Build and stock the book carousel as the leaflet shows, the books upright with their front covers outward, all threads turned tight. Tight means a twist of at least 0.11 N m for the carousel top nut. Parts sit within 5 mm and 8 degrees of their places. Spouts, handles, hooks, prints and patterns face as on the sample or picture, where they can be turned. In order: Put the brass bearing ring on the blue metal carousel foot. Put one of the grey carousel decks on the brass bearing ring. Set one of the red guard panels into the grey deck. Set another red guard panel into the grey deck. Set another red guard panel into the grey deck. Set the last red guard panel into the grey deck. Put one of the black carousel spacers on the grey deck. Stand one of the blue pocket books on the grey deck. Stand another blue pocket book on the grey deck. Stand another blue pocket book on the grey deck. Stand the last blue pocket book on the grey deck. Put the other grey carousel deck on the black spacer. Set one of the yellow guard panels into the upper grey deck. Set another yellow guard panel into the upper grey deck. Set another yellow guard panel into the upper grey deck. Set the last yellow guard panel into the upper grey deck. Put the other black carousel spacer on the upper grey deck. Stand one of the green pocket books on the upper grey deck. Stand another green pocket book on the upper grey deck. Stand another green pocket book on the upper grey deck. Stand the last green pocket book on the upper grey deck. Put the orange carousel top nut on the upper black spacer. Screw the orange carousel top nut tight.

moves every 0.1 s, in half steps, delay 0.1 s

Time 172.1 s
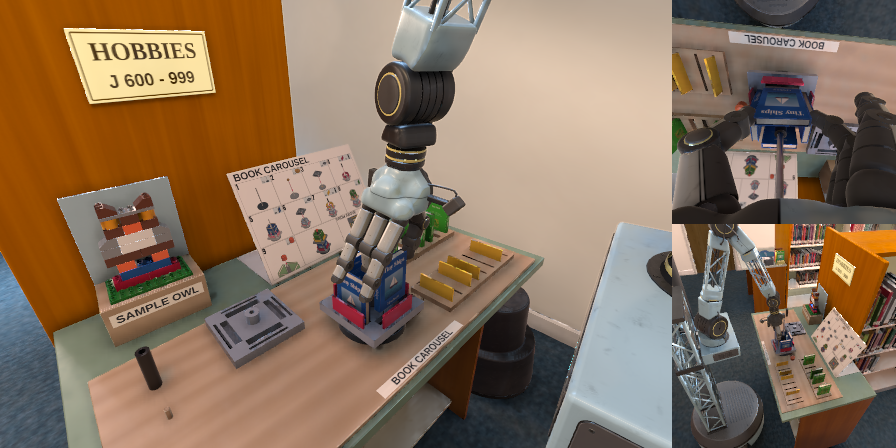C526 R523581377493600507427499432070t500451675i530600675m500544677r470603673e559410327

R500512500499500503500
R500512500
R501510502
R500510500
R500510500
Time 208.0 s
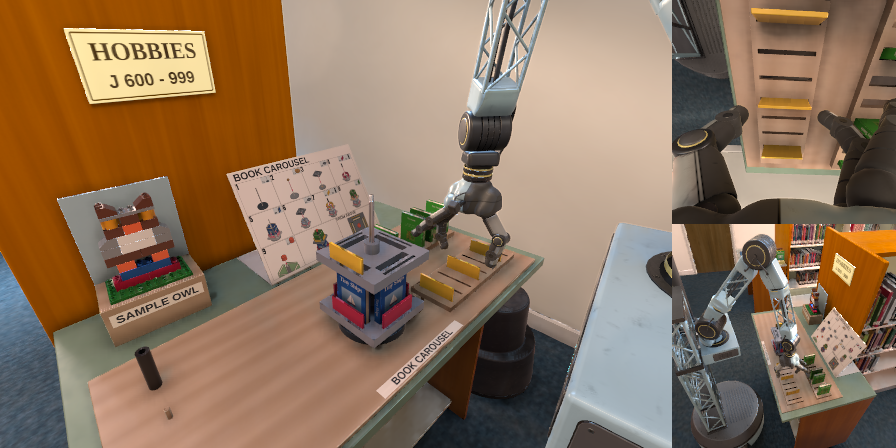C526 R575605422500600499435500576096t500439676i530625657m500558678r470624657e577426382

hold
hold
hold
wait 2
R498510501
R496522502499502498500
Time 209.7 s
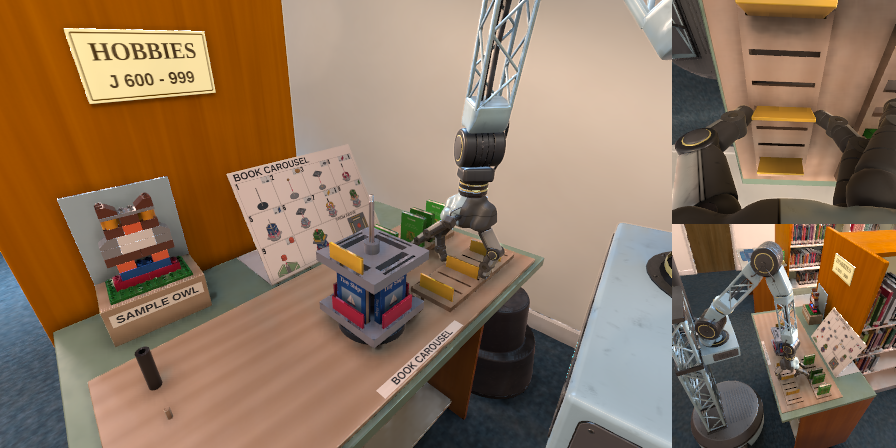C526 R575613423500600500435501576081t500446676i530625657m500550678r470624657e575432390

R500496500i500492506m500478497r500493506
R500480500t500517498i500492506m500476496r500492506
R501458497502498499500i500492506r500492506
R498438490500492500500i500492505r500492506
R494426481499482503500i500492505r500492505
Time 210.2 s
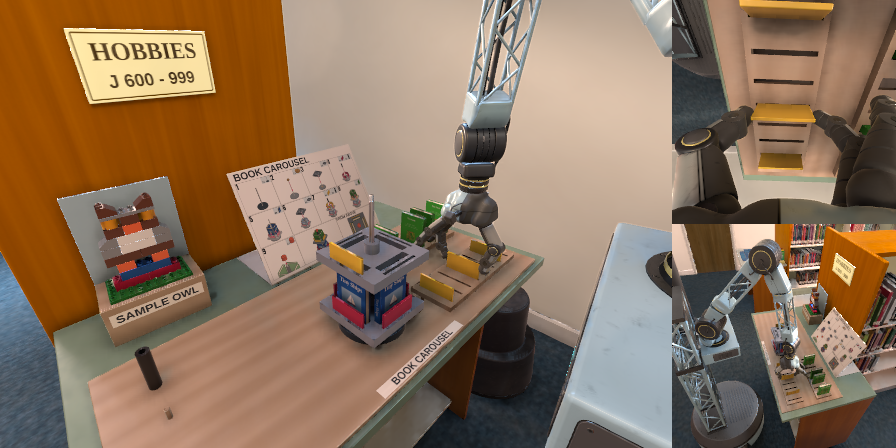C526 R575611423500600500435501576078t500447676i530614665m500548678r470615665e575429386

R488420460497460503500i500492505
R480416441495438504500i500492505r500497502
R471412434491426504500i500492505r500496502
R467412436490424502500
R463416437490424502500
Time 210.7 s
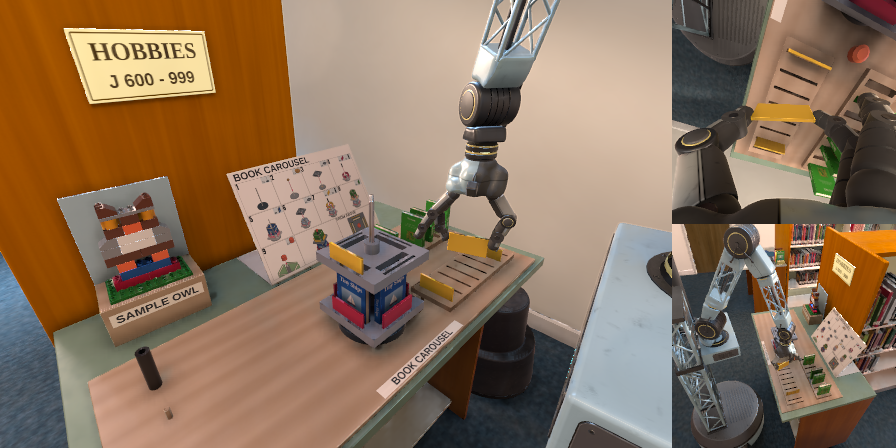C526 R570588412498600497410500545078t500447676i530601674m500548678r470606672e583415364

R456420434489422500500r500497502
R448428431491422499500r500496502
R439440426496422500500
R428456426497428499500r500499500
R415470431497440499500r500499500
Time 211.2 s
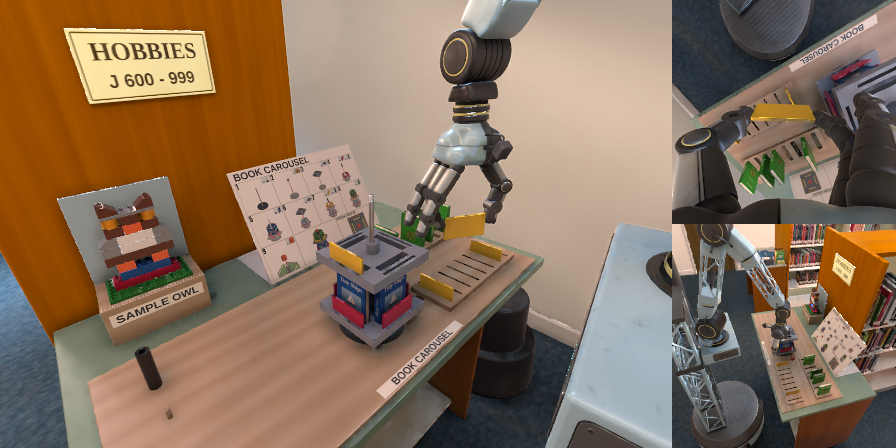C526 R558569394503600491403501477078t500447676i530598675m500548678r470599675e588406339

R403480443500454500500r500498500
R397484449504466505500
R398486451508474508500r500497501
R404494455508478510500
R428514467508486508500
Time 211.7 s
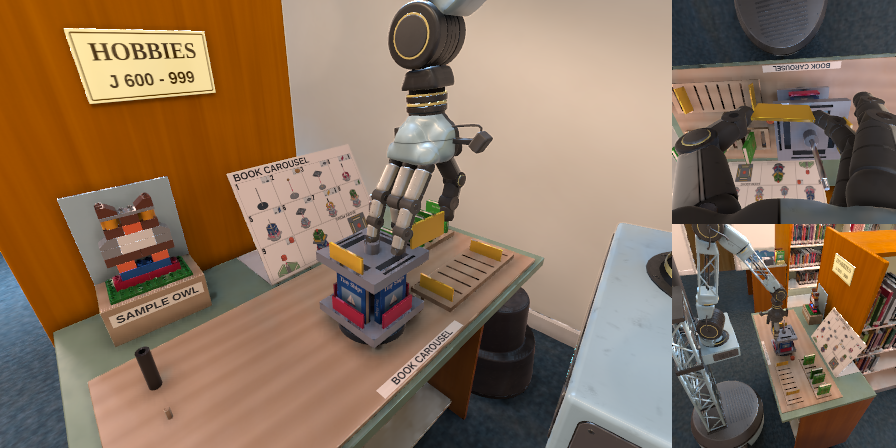C526 R537563380505600496418502443078t500447676i530598675m500548678r470596675e586405330

R457530481505492507500
R482526492
hold
hold
hold
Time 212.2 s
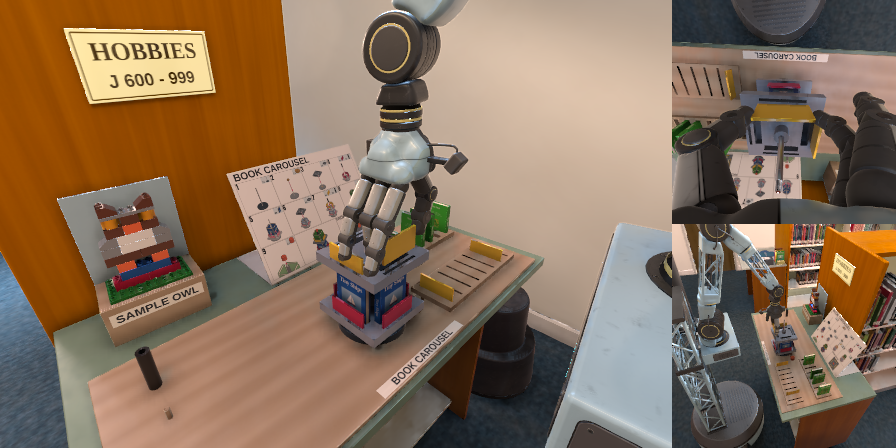C526 R524567374501600501424502435078t500447676i530598675m500549678r470595676e581406332

hold
hold
R500504500498500501500
R503508501
R503512503
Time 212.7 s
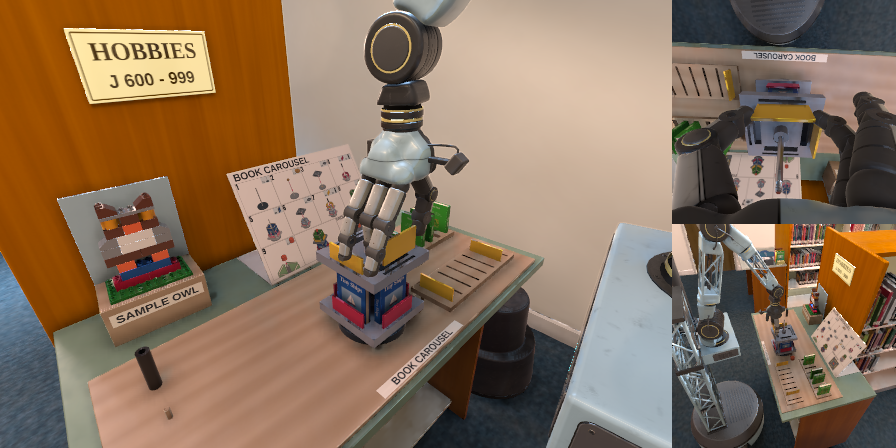C526 R524567374501600500424501435078t500447676i530598675m500548678r470595676e581406333

R503510501
R500510500499502503500
R500510500
R503510501
R501510502
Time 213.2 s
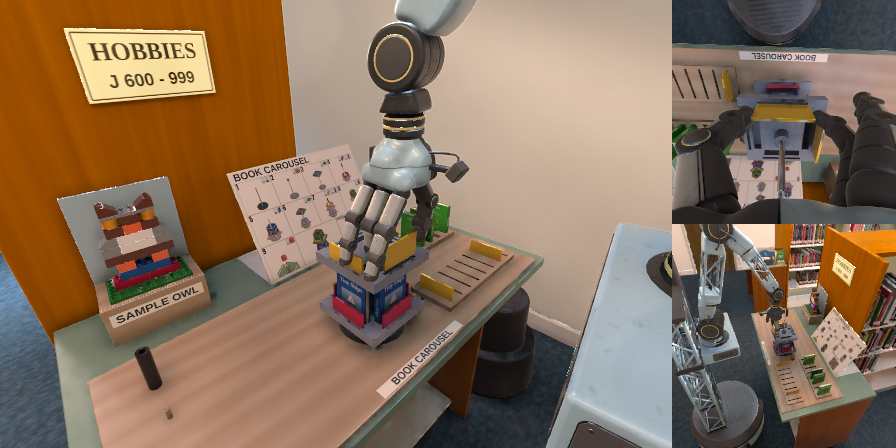C526 R525570374499600499423499436078t500447676i530598675m500548678r470595676e580406335

R500510500
R500510500
R500510500
R500510500
R500510500
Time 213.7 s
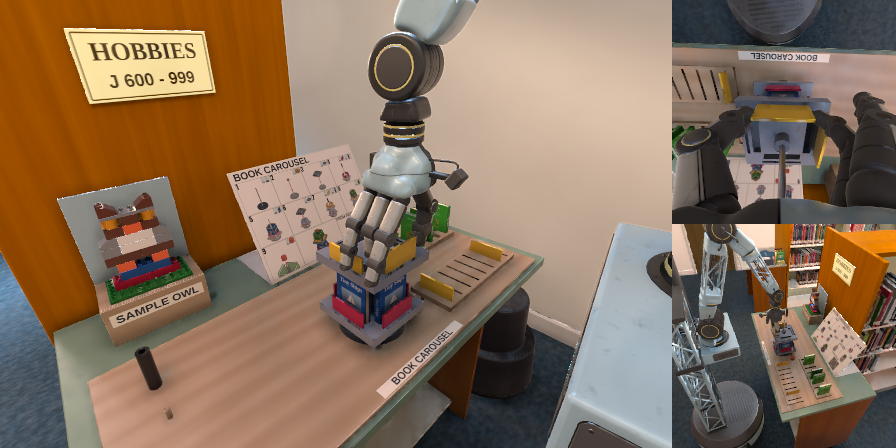C526 R525573375499600499423499436078t500447676i530598675m500548678r470595676e578407337

R500510500
R500510500
R500510500
hold
hold
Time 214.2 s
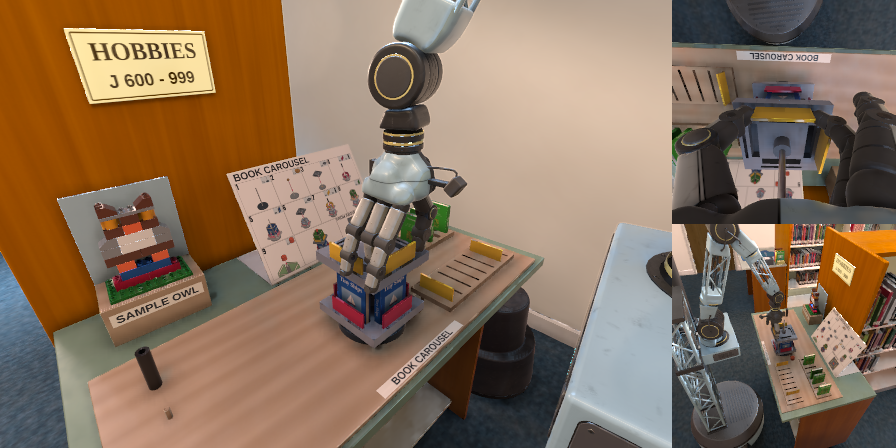C526 R525575375499600499423499436078t500447676i530598675m500549678r470595676e577408340

hold
Rt500508500m500487499
Rt500501500m500499500
Rt500499500m500501500
hold
R500500500t500499500m500501500
Rt500499500
Rt500494501i500502499m500505500r500502499
Rt500482501i500514492m500513500r500515492
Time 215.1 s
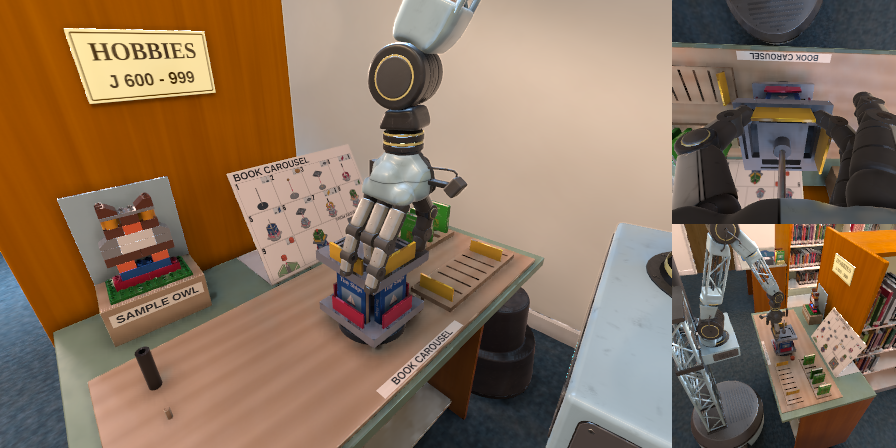C526 R525575374499600499423499436083t500445676i530598675m500551678r470595676e577408340

Rt500479500i500515491m500516500r500520489
Ri500513491m500513500r500520488
Ri500506495r500516489
R500496500t500497499i500513489r500511492
R500478500t500501500i500515488r500507494
